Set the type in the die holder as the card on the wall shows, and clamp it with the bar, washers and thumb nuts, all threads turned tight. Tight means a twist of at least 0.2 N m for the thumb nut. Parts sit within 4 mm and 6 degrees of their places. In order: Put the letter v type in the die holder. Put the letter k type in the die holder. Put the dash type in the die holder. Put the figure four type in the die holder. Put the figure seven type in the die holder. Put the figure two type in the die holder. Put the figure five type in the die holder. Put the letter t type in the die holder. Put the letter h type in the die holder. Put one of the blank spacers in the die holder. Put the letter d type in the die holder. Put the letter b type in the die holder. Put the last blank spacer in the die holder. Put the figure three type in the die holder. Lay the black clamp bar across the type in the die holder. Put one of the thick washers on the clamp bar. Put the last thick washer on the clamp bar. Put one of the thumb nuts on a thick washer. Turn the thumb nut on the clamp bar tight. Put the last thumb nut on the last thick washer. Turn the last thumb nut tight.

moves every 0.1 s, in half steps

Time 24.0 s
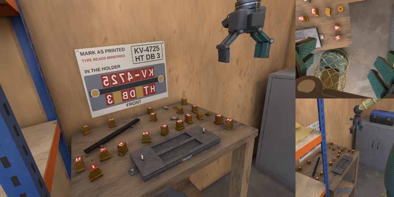C518 R578517375501600500600499504112e633391292

hold
B501500505
B504500517
B508500534
R496502503 B511500549
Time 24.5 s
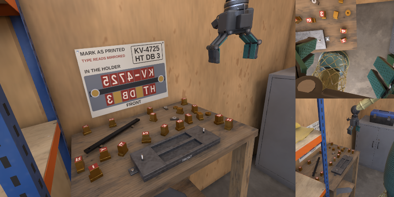C518 R567516377500600501599500511112e629391296

R494502501 B513501559
B514501565
R498498498 B515501567
B515501563
B513501556
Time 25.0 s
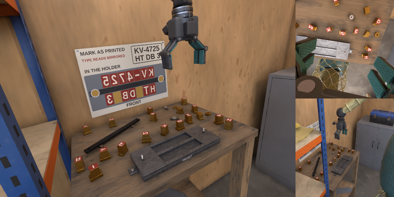C518 R527517377501600501594499534112e607391313

B510501544
B507500528
R504498499 B503500511
R506500501
hold
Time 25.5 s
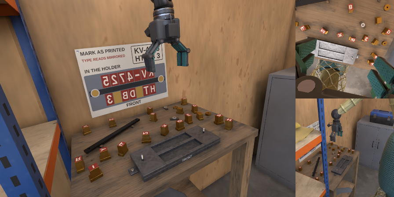C518 R516517375500600501591499541112e598391319

hold
hold
hold
hold
R484500502502498500460
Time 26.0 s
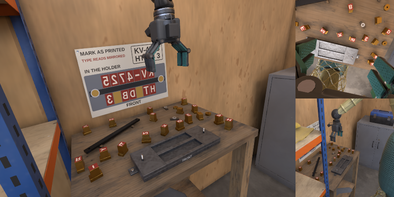C518 R516517375500600501591499541112e598391319

R463502503502498500460
R437512506504496502460
R416524509508494503460
R402534511507494505464
R394540512507494505500
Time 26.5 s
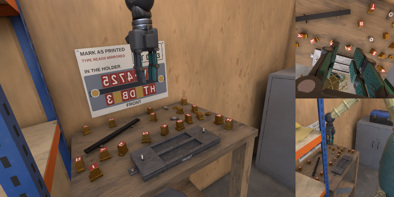C518 R495522378498600506589499545033e583396321

R393542514509494505500
R394544512509492505500e417544515
R392546512509492507500
R391548514509494507500
R392550512509494507500
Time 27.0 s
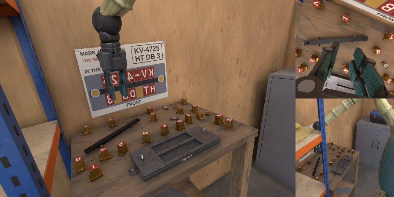C518 R466535382493599513586499550033e559409325

R392552512509492507500e434566530
R394554512509492507500e444574545
R395556515507492507500e450584556
R397554513507494507500e455586555
R408550510507494507500e459584549
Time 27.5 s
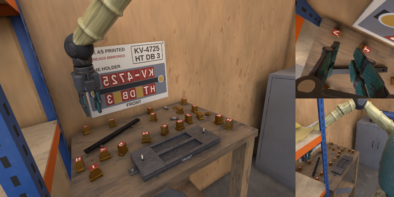C518 R437549385488597519583500556033e543430337

R431544507507496505500e471570541
R455536506505498505500e482554532
R477520505
hold
hold
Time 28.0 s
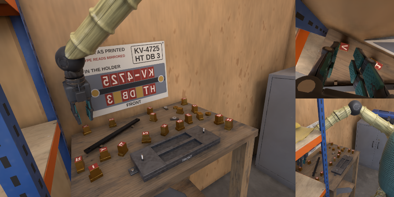C518 R429556386485597521582500557033e538442343

hold
R500514500500498500500
R500532498
R501542496500498500500
R500540498e499526520
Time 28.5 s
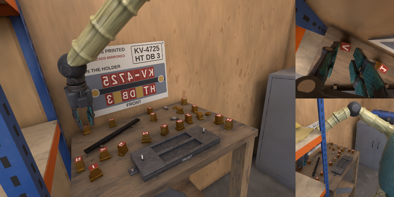C518 R429563386485597521581500559033e537444344

R500536498500498500500e506532531
R500530500e503524521
R500522500
R498514498
hold
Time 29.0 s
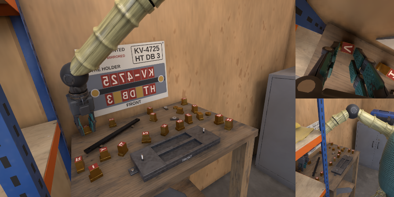C518 R428569385485597521580500559033e537450348

hold
hold
hold
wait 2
R500500500500500500467
hold
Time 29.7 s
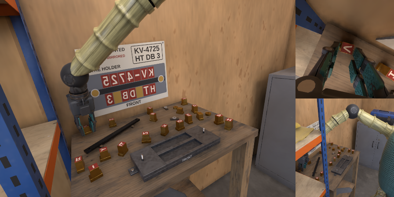C518 R429569386485597521581500559027e537450348

hold
hold
R500492500
R500476500
R502456500
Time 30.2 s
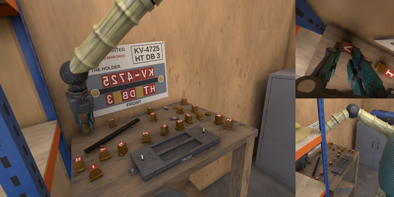C518 R429566386485597521581500559023e537449348

R502444498
R509448495500496500500
R523466493500490500500
R548480490500480502500e554464521
R573484483500470500500e575458532
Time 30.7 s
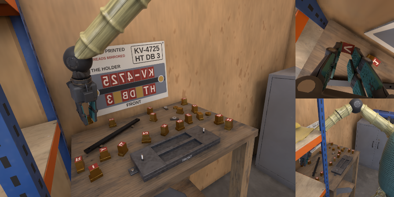C518 R436556384482596519573500568023e545440348

R592484478500464500500e590454536
R602486475500460500500
R606488474498456500500
R606490474498456500500
R608492474498456498500e613484543
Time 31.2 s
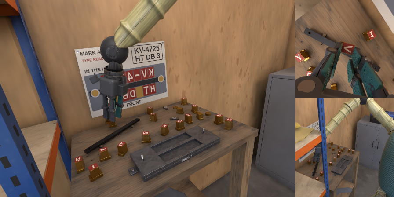C518 R464553377476596511542500591023e573428358

R608494474500456498500e617492544
R608494474500456500500e618500542
R609496472498456500500e620506540
R608498474498456498500e620516538
R608500474500456498500e621522534
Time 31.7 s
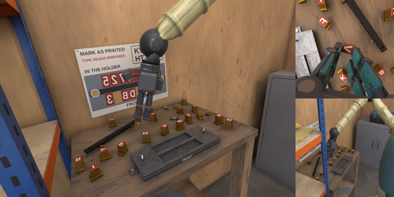C518 R493552369474597501502499600023e605428367

R608502474500456498500
R608502474498456500500
R604504475498458500500
R600506477500460498500e609538516
R583508481500466498500e587536511
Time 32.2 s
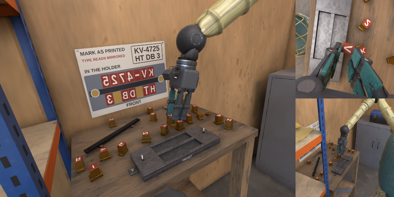C518 R521553362475597492464499593023e637435373

R558512485498476498500
R533510492498486498500
hold
R502500498500498500500
hold
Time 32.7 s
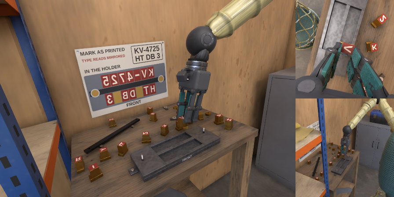C518 R528555361477597489455500589023e645439374

R500500500
R498510500
R496526499
R496534498
R496534498
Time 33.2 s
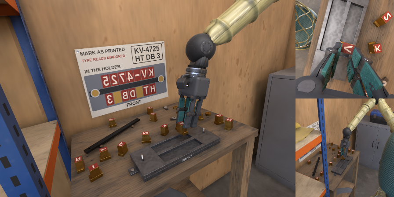C518 R527561361477597489455500589023e643440375

R498526498e487512508
R496518499e491512509
R496512499
R498510498
R498510500
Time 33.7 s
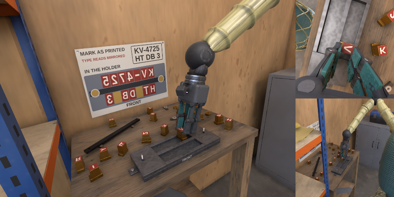C518 R526566360477597489455500589023e640442377

R498510500
R498506500
hold
hold
R500502500500500500510
hold
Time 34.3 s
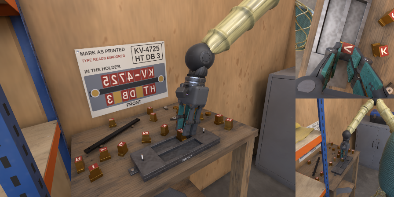C518 R526567360477597489455500589025e639443377

hold
hold
R498494500
R498482500
R500468500
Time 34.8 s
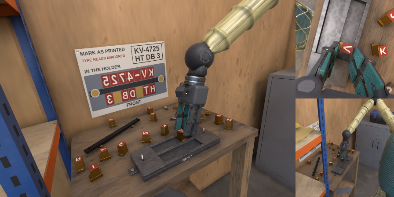C518 R526565361477597489455500589033e639442377

R500458498
R496462501500506498500e510482487
R491474507502520496500e488474484
R482488514503538490500
R473496521502558484500
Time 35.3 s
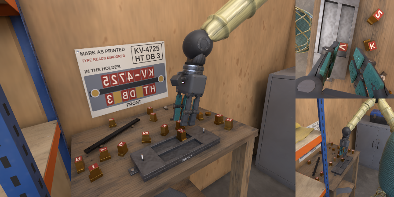C518 R524557362479597493469500595033e637435372

R467500524502570482500e398434461
R464504526502574482500e394446460
R466508526498574482500
R466512526496574483500
R471514522496564485500
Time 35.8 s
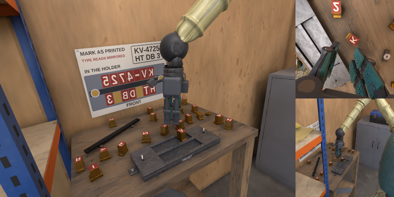C518 R515559369494600502537500593033e609422363

R480516516495546489500e444502495
R489514509497526494500e469508502
R497506506498510498500
hold
R498498498
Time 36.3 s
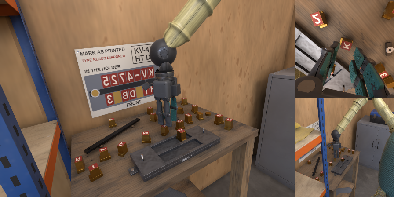C518 R512561372500600500558500582033e601423362

hold
hold
R500514500
R500526500
R500528500
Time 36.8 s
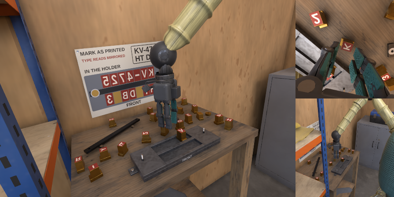C518 R512564372500600500557500582033e599424363

R500524500
R502516498
R502510498
R500504500
hold
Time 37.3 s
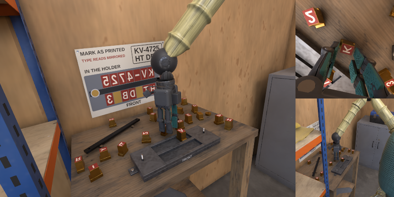C518 R513568372500600500557500582034e597425364

hold
hold
hold
R498500500500502500466
hold
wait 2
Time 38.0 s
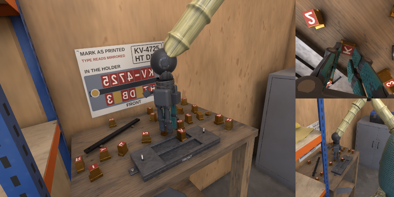C518 R512568372500600500558500581023e597425364

R500498498
R500484498e512496500
R500466500e521488495
R502450500e528480489
R502444498500498500500e532478488
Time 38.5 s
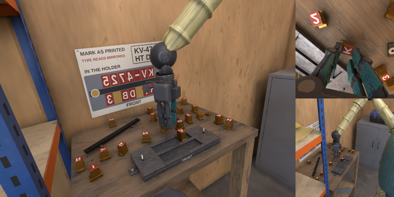C518 R512562372500600500558500581023e601423362

R507456495500486500500e533486494
R515472492500472500500e538498503
R530482488500452500500e551506513
R539484481500434500500e564514518
R543486477500426500500e568518521
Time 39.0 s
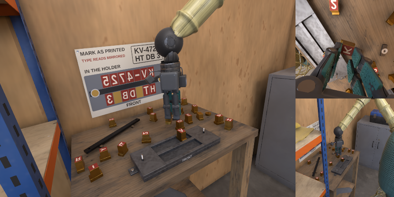C518 R518554369500600500526500596023e613422364

R543490477500426500500e566522521
R543494477500426500500e562522520
R541500479500430500500e556524517
R532506484500444500500e540522515
R522508489500462500500e525518511
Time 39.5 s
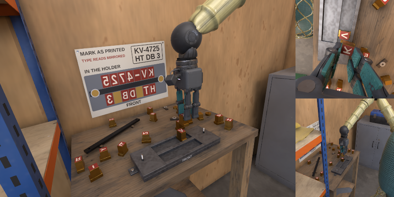C518 R529554363500600500463500593023e629428368

R509506493500482500500e511510506
hold
R500498500500500500500
hold
R498502500
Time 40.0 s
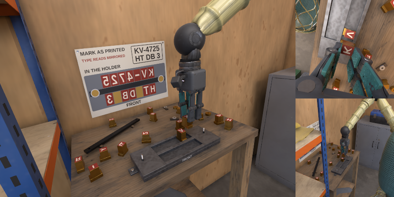C518 R531555363500600500455500589023e630429369

R496516498
R496528498
R496532498
R496528498
R498520498
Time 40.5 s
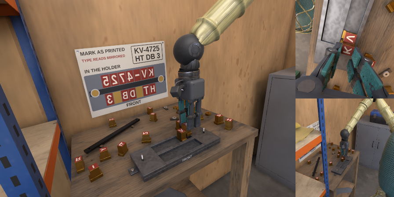C518 R530562362500600500455500589023e626431371

R498514500
R498512500e495510507
R500510500
R500510500
R498508500
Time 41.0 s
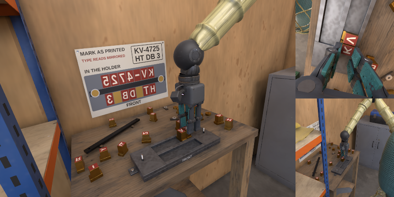C518 R530565362500600500455500589023e624433372

R498504500
hold
hold
R500502502500500500510
hold
hold
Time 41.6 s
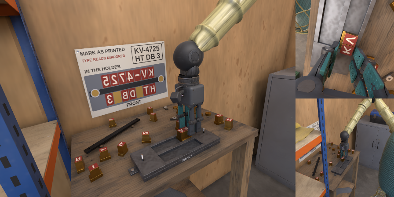C518 R530566362500600500455500589034e624433373

hold
R500486498
R500466498
R491458495500506500500
R475468489500514500500e485484488
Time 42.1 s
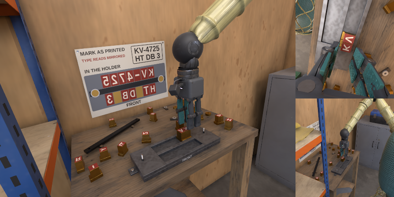C518 R528559362500600500458500591033e625430370

R450482481500524500500e453484488
R425488472500538500500e419480483
R408490464500548498500e394476474
R399492459500554500500e383476467
R393496458500558500500e382480460
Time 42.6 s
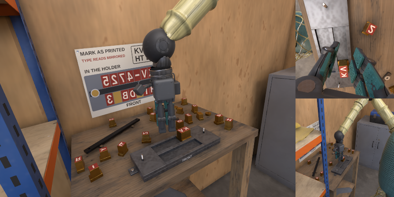C518 R505556353500600500498500600033e603425365

R393498458500558500500e383484454
R391500458500558502500e385488451
R391502458500558502500e388492447
R391506458500558502500e390500443
R393508458500558502500e395506440
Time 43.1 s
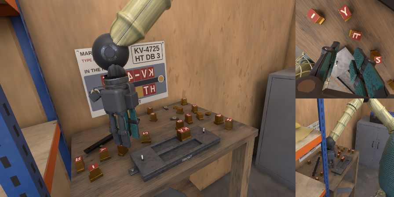C518 R475557342501600500551500586033e571422351

R394510460500556502500e399510438
R404512463500552500500e409514444
R419514469500544500500e424516452
R442516478502532502500e444514464
R467514488502518502500e468510480
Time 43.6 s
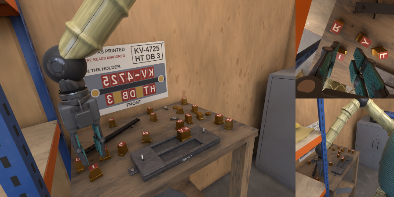C518 R454561333501600501581499559033e548426337

R488506496500506502500e489504493
hold
hold
hold
R500514498
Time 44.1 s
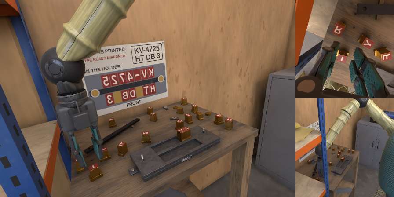C518 R453562333500600500582500558033e546427336

R501526496500502500500
R500530498
R500524500
R500516498
R500508498
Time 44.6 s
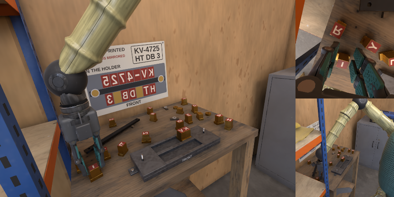C518 R453568333500600500582500557033e543430336

R500504500
hold
hold
hold
R500500498500500500466
hold
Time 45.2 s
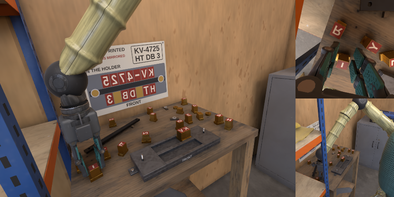C518 R453569333500600500582500557030e543430336

hold
hold
R502498500
hold
R500490500
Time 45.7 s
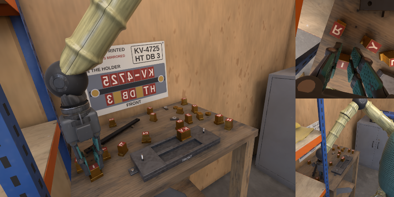C518 R453568333500600500582500557023e543430336

R500476500
R500458500e520482503
R500444500e526478503
R508448503500494500500
R523464507500484500500
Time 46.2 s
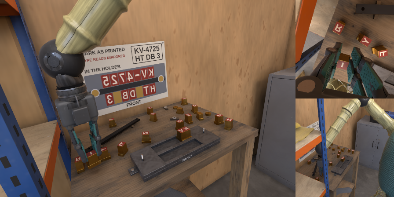C518 R455557333500600501580500560023e548425336

R544476516500470500500
R567482525500454500500
R585484531498442500500e586494564
R594486534498434500500e600502571
R598488535500432498500e604506570
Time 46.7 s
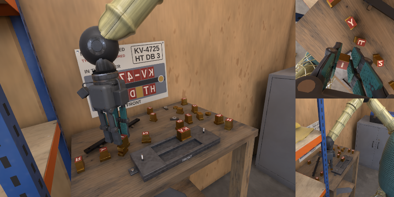C518 R475553341499600500542500591023e568422349

R598490535500432498500
R600494535500430498500
R600500535500430500500e608520556
R594502534500434500500e606524552
R591504532500438498500e599526545
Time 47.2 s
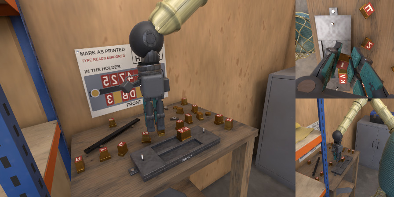C518 R502552350499600500479500598023e598425364

R573506526500448498500e580524535
R552512519500462498500e553522523
R529512510500478498500e528514514
R512506504
hold
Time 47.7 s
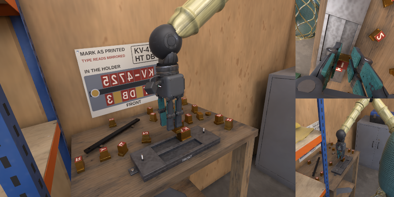C518 R512555354500600500455500589023e612430370

hold
hold
hold
R498516500
R498532498
R500536500
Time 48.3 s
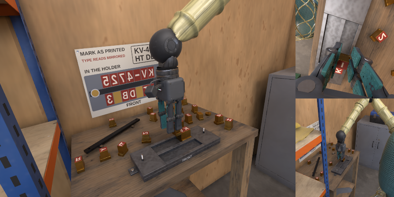C518 R512558354500600500456500590023e610431371

R502528500
R502520500e493512507
R502514500e497510506
R502512502e498506504
R502512502e498504504
